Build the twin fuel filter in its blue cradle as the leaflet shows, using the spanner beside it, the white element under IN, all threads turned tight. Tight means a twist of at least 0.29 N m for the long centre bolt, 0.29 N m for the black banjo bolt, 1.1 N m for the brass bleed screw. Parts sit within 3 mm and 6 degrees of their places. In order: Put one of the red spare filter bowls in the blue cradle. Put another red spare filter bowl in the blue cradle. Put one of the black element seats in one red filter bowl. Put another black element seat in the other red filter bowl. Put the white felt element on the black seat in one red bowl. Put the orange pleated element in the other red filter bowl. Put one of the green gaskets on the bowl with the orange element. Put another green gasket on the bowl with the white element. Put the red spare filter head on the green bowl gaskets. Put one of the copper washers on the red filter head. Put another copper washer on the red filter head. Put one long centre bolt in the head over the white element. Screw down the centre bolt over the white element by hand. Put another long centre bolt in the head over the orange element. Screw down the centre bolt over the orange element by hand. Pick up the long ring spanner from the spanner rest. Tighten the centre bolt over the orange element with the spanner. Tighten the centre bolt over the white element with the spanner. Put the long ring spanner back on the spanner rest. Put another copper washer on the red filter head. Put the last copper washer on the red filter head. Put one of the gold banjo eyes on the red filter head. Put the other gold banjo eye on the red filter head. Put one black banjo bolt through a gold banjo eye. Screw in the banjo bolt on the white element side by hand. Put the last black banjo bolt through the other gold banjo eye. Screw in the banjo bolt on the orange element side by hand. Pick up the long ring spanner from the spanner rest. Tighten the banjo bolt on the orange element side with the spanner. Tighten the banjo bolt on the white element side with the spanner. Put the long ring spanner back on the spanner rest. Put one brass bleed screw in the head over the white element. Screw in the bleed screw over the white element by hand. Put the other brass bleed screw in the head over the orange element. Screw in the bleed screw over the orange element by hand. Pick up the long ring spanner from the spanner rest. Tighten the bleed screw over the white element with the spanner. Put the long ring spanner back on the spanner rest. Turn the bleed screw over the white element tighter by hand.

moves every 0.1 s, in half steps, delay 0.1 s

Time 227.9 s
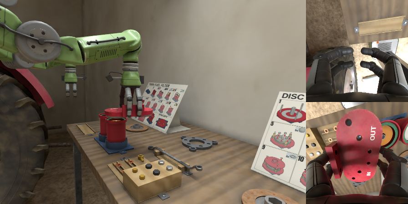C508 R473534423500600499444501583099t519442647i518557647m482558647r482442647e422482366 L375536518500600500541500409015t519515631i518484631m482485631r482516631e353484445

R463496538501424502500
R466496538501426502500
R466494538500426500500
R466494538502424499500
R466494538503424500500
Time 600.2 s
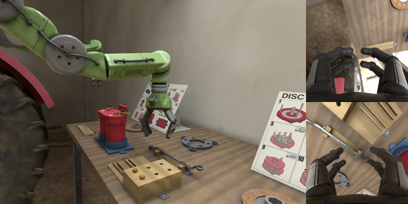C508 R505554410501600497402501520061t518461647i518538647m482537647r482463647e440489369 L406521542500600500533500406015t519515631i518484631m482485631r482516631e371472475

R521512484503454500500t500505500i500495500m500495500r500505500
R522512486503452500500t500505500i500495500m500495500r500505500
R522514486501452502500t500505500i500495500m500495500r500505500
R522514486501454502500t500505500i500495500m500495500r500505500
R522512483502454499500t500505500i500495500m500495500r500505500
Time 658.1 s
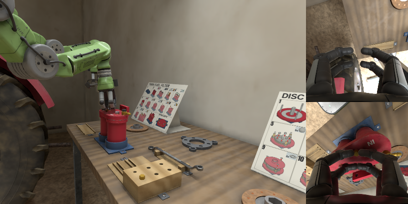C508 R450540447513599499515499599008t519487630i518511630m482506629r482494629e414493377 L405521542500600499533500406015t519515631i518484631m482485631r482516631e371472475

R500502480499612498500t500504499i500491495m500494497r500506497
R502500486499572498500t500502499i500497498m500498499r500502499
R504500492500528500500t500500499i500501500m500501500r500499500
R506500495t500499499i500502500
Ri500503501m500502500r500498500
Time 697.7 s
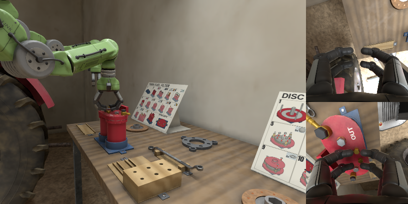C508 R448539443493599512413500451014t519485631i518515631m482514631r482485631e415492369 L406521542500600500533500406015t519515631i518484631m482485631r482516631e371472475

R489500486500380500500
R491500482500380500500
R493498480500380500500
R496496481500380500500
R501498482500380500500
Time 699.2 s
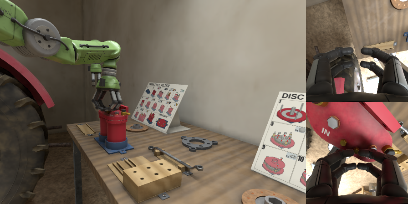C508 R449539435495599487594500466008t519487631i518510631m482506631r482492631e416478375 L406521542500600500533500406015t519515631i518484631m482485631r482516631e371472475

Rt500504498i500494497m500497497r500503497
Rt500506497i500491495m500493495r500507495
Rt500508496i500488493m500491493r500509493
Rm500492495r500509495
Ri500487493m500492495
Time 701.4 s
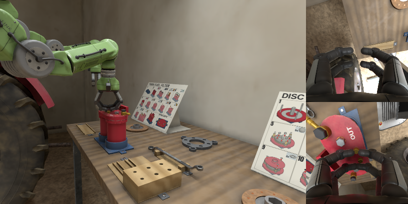C508 R450539444499599514400500495007t519488631i518511632m482505629r482494629e414493369 L405521542500600499533500406015t519515631i518484631m482485631r482516631e371472475

R518500494500620497500
R517500490500618497500
R515500486500618500500
R512500483500620500500
R508500481500620500500
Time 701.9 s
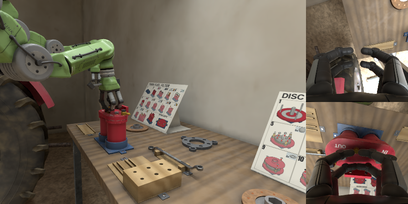C508 R454539442512599507449500586007t519488631i518511632m482505629r482494629e413495370 L405521542500600499533500406015t519515631i518484631m482485631r482516631e371472475

R504500479500620500500
R502500479500620500500
R497500480500620500500
R493500480500620500500
R491500482500612500500t500506497i500490495m500494497r500507497
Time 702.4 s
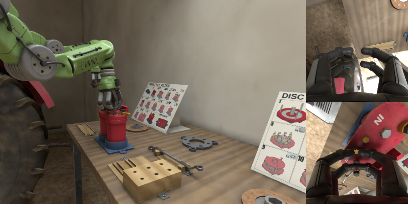C508 R454539437511599492562499579007t519488631i518511632m482505629r482494629e414494373 L406521542500600500533500406015t519515631i518484631m482485631r482516631e371472474

R493500488500570500500t500502499i500496498m500498499r500502499
R497500492500526500500t500499500i500501500m500501500r500499500
R499500496t500498500
Rt500497500i500503500m500502500r500498500
Rt500497500i500503500m500502499r500498499
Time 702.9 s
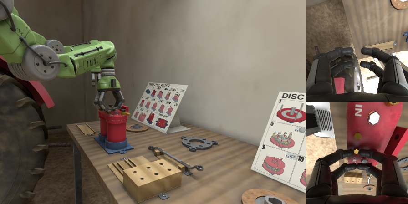C508 R454540436509599490577500564010t519486631i518512631m482506630r482492630e415494374 L406521542500600500533500406015t519515631i518484631m482485631r482516631e371472474

Rt500497500i500505500m500503500r500496500
R499498498500500500500t500499500i500503500m500506500r500495500
Rt500501500m500506501
Ri500500499m500505501
Rm500503501r500498501
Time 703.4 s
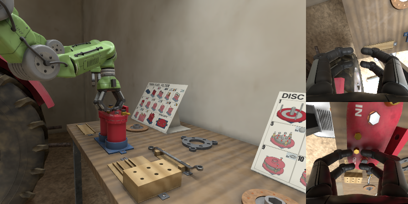C508 R453540436509599490577500564015t519485631i518515631m482513630r482487630e415494374 L406521542500600499533500406015t519515631i518484631m482485631r482516631e371472474

hold
Rt499500500
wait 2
R504498502500452500500
R508498507500402500500
R507498512500382500500
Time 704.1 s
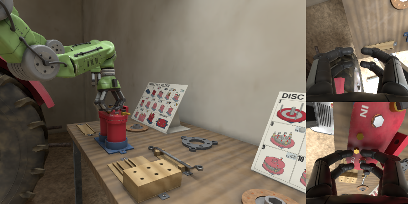C508 R454540437512599493551500586014t518485631i518515631m482514630r482486631e414494373 L406521542500600499533500406015t519515631i518484631m482485631r482516631e371472474

R504498515500380500500
R500500513500380500500
R497498512502380499500
R494498512502380499500
R491498512500382500500
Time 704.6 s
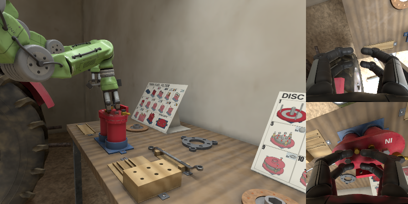C508 R454540442512599507447500585014t518485631i518515631m482514630r482485631e413495369 L406521542500600499533500406015t519515631i518484631m482485631r482516631e371472475

R486500508500382500500
R484500505500380500500
R483500500501380502500
R484496499501380502500
R484498495500380500500
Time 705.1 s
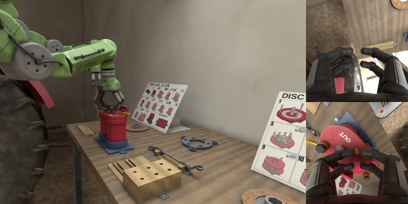C508 R450540444499599514400500493014t518485631i518515631m482514630r482485631e414493369 L406521542500600499533500406015t519515631i518484631m482485631r482516631e371472475

R484498492500380500500e509478508
R486500488500380500500e509474508
R486498485500380500500
R490498483500380500500
R494498482500380500500
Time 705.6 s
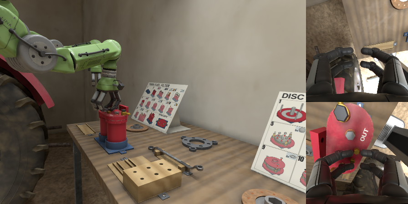C508 R446540441488599505461500408014t518485631i518515631m482514630r482485631e416488371 L406521542500600499533500406015t519515631i518484631m482485631r482516631e371472475

R498498481501380502500
R501498482501380502500
R504498482502380499500
R507498482502380499500
R511500484500380500500
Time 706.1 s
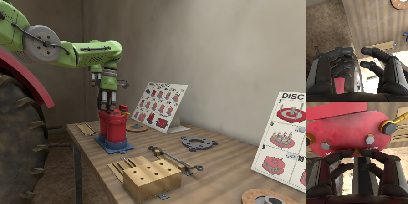C508 R447539437489599492563500423014t518485631i518515631m482514630r482485631e417481374 L406521542500600499533500406015t519515631i518484631m482485631r482516631e371472474

R512500489500388500500t500503500i500497500m500498500r500503500
R507498492500428500500t500506500i500495500m500495500r500505500
R504498495r500505500
Rt500504500i500495500m500495500r500505500
Rt500499499i500499500m500495500r500505500
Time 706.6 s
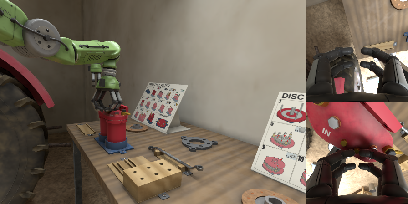C508 R449539435495599487594500466007t518488632i518512631m482510630r482490631e416478374 L405521542500600499533500406015t519515631i518484631m482485631r482516631e371472475

Rr500505500
R500500497500500500500t500501498i500498499m500499500r500501499
Rt500505498i500494497m500497498r500504497
Rt500508496i500491495m500493495r500507494
Rt500509495i500489493m500491494r500509494
hold
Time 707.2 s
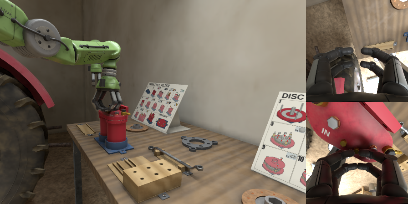C508 R449539435495599487594500466007t518488631i518511631m482506629r482494629e416478375 L406521542500600499533500406015t519515631i518484631m482485631r482516631e371472475

Ri500488493
hold
R499500496500508500500
R494500499500548500500
R488500504500592500500
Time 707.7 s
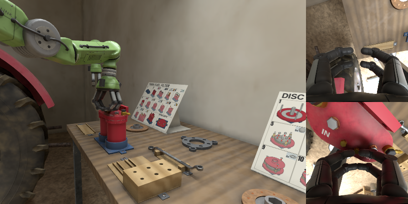C508 R448540436493599488588500453007t518488631i518511631m482506629r482494629e417479374 L406521542500600499533500406015t519515631i518484631m482485631r482516631e371472474

R488500507500616500500
R490500510500620500500
R494500512500620500500
R497500512500620500500
R501500514500620500500
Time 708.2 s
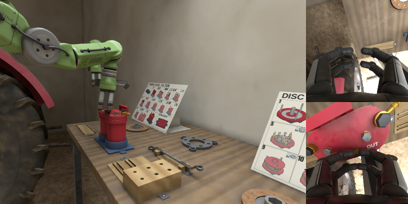C508 R446540439486599500501500400007t518488631i518511631m482506629r482494629e417485372 L405521542500600500533500406015t519515631i518484631m482485631r482516631e371472475

R505500514500620500500
R508500511500620500500
R510500510500620500500
R513500508500620500500
R515500504502620499500
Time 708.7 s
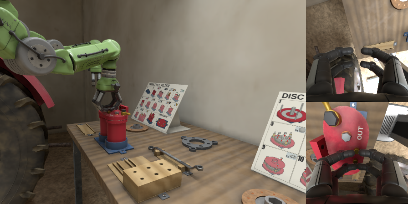C508 R448540443493599512412500453007t518488631i518511631m482506629r482494629e415491369 L406521542500600499533500406015t519515631i518484631m482485631r482516631e371472475

R516500501502620499500
R518500497500620500500
R518500494500620500500
R516500491500620500500
R513500488500620500500
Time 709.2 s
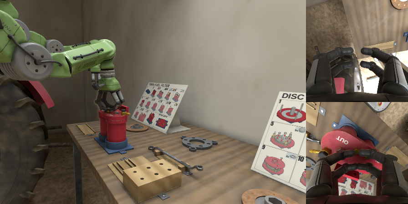C508 R453540443508599512417500556007t518488631i518511631m482506629r482494629e413494369 L405521542500600500533500406015t519515631i518484631m482485631r482516631e371472475

R511500484500620500500
R508500481500620500500
R506500481500620500500
R503500480500620500500
R498500481500620500500
